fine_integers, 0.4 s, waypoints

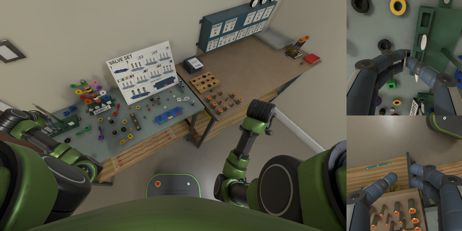R 384 -392 915, 0 0 -100, -37 93 0, 20, tips 0 -19 145, 12 18 147, -12 18 147. L 401 672 870, 0 1 -100, 87 50 1, 0, tips 0 9 144, 12 -6 146, -12 -5 146. Base. Head 0 60. Camera 100 0 1551, 50 0 -87, 0 -100 0
38384,-39154,91484,-5976,30840,-59,1996,0,-1940,14528,1151,1766,14673,-1151,1766,14673,40136,67170,86992,-15722,-27190,-99,0,0,924,14446,1151,-575,14588,-1152,-522,14597,0,0,0,-12,10472

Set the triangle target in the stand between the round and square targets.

38344,-39061,91536,-5977,30842,-62,2039,0,-1940,14571,1151,1821,14700,-1152,1822,14700,41240,67534,86014,-15665,-27231,-77,0,0,-145,13974,1152,244,14215,-1151,368,14210,3,-9,0,-14,10469
